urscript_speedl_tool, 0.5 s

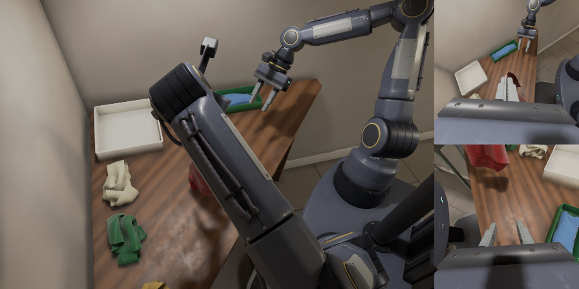R 166 709 737, -40 79 -47, -72 5 69, 44. L -7 451 471, 14 71 69, 91 18 -37, 2. Base. Camera 889, 3 78 62, 100 -4 0

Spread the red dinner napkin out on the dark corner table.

speedl(in_tool([0.057, -0.003, 0.055, 0.02, 0.49, -0.04]), a=5) # right
rq_move(163) # right
speedl(in_tool([0.003, 0.004, -0.004, 0.41, -0.10, -0.43]), a=5) # left
rq_move(247) # left
set_base([0.000, 0.000, 0.000])
